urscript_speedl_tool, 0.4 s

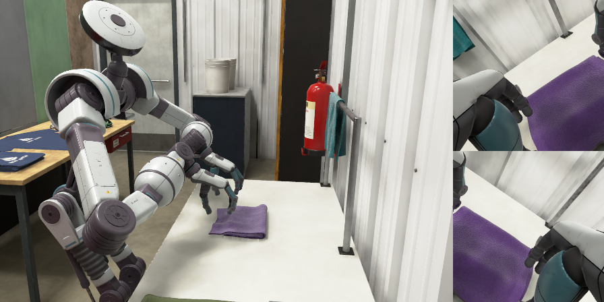R -25 605 1414, 14 99 -2, 98 -14 -12, 60, tips 21 18 153, 30 98 155, 5 98 155. L 4 605 1608, 14 99 -1, -98 14 13, 60, tips 21 -18 153, 30 -98 155, 6 -98 155. Base. Camera 1502, 0 26 97, 100 0 0

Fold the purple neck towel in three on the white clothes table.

speedl(in_tool([-0.001, -0.068, 0.057, 0.13, 0.01, 0.00]), a=5) # right
rq_move(126) # right
set_thumb([0.000, 0.000, 0.000]) # right
set_index([0.000, 0.000, 0.000]) # right
set_middle([0.000, 0.000, 0.000]) # right
speedl(in_tool([0.000, 0.064, 0.057, -0.13, 0.00, 0.00]), a=5) # left
rq_move(126) # left
set_thumb([0.000, 0.000, 0.000]) # left
set_index([0.000, 0.000, 0.000]) # left
set_middle([0.000, 0.000, 0.000]) # left
set_base([0.000, 0.000, 0.000])
